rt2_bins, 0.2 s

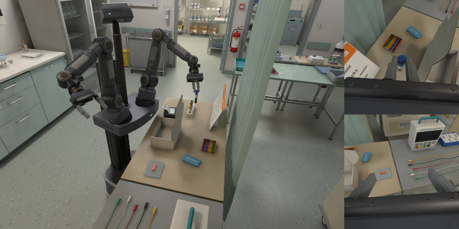R 234 -447 1227, 85 3 -53, 11 -99 12, 110. L 467 204 1139, 48 -57 -67, -76 -65 0, 16. Base. Camera 985 -982 1771, -43 72 -55, 85 53 3

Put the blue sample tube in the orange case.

0 128 127 128 128 128 128 0 128 128 128 128 128 128 255 127 131 129
